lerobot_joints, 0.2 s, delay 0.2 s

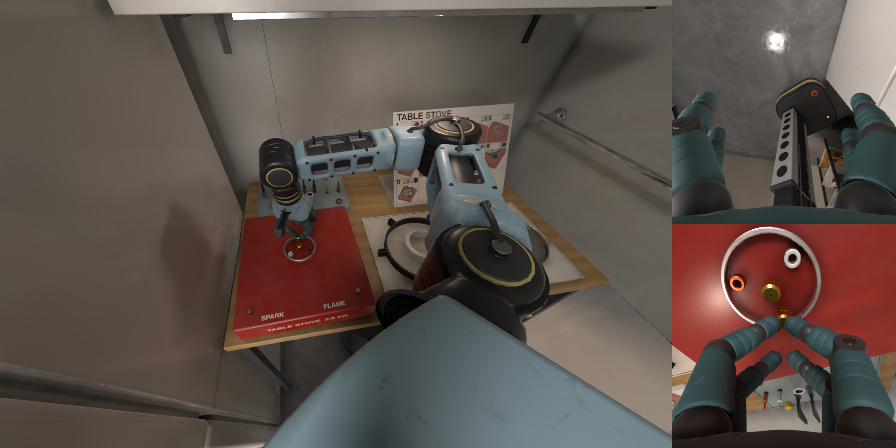R joints 90 69 -93 120 79 -91 22, 427 -299 954, 10 -16 -98, 87 49 0, 3, tips 18 -11 132, 19 8 131, -19 10 131, -19 -10 131. L joints 76 142 -47 133 -61 109 -35, 155 460 1133, -4 7 -100, 83 -55 -7, 112, tips 19 66 131, 19 -66 131, -19 -66 131, -19 66 131. Torso joints 696. Base. Head -50 47. Camera 101 -60 1396, 44 -52 -74, -76 -64 0
{"right_j1.pos": 90.4, "right_j2.pos": 69.3, "right_j3.pos": -93.2, "right_j4.pos": 120.3, "right_j5.pos": 78.5, "right_j6.pos": -91.5, "right_j7.pos": 21.6, "right_grip.pos": 2, "right_thumb_x.pos": 18.4, "right_thumb_y.pos": -10.7, "right_thumb_z.pos": 131.5, "right_index_x.pos": 18.6, "right_index_y.pos": 8.3, "right_index_z.pos": 130.5, "right_middle_x.pos": -18.6, "right_middle_y.pos": 10.1, "right_middle_z.pos": 131.3, "right_ring_x.pos": -18.6, "right_ring_y.pos": -9.7, "right_ring_z.pos": 130.7, "left_j1.pos": 76.3, "left_j2.pos": 141.8, "left_j3.pos": -46.5, "left_j4.pos": 133.1, "left_j5.pos": -61.3, "left_j6.pos": 109.0, "left_j7.pos": -34.5, "left_grip.pos": 100, "left_thumb_x.pos": 18.6, "left_thumb_y.pos": 66.1, "left_thumb_z.pos": 131.1, "left_index_x.pos": 18.6, "left_index_y.pos": -66.1, "left_index_z.pos": 131.0, "left_middle_x.pos": -18.6, "left_middle_y.pos": -66.1, "left_middle_z.pos": 131.0, "left_ring_x.pos": -18.6, "left_ring_y.pos": 66.1, "left_ring_z.pos": 131.0, "t1.pos": 696.2, "forward.pos": 0.0, "left.pos": 0.0, "turn_left.pos": 0.0, "pan.pos": -49.9, "tilt.pos": 47.4}

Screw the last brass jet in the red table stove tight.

{"right_j1.pos": 89.2, "right_j2.pos": 65.1, "right_j3.pos": -92.4, "right_j4.pos": 113.5, "right_j5.pos": 87.2, "right_j6.pos": -98.5, "right_j7.pos": 83.8, "right_grip.pos": 5, "right_thumb_x.pos": 19.2, "right_thumb_y.pos": -9.6, "right_thumb_z.pos": 132.0, "right_index_x.pos": 18.6, "right_index_y.pos": 13.1, "right_index_z.pos": 133.2, "right_middle_x.pos": -18.6, "right_middle_y.pos": 9.9, "right_middle_z.pos": 130.6, "right_ring_x.pos": -18.6, "right_ring_y.pos": -9.9, "right_ring_z.pos": 130.7, "left_j1.pos": 76.1, "left_j2.pos": 141.6, "left_j3.pos": -46.2, "left_j4.pos": 132.9, "left_j5.pos": -61.2, "left_j6.pos": 109.1, "left_j7.pos": -34.3, "left_grip.pos": 100, "left_thumb_x.pos": 18.6, "left_thumb_y.pos": 66.1, "left_thumb_z.pos": 131.1, "left_index_x.pos": 18.6, "left_index_y.pos": -66.1, "left_index_z.pos": 131.0, "left_middle_x.pos": -18.6, "left_middle_y.pos": -66.1, "left_middle_z.pos": 131.0, "left_ring_x.pos": -18.6, "left_ring_y.pos": 66.1, "left_ring_z.pos": 131.0, "t1.pos": 695.4, "forward.pos": 0.0, "left.pos": 0.1, "turn_left.pos": 0.0, "pan.pos": -49.9, "tilt.pos": 47.4}
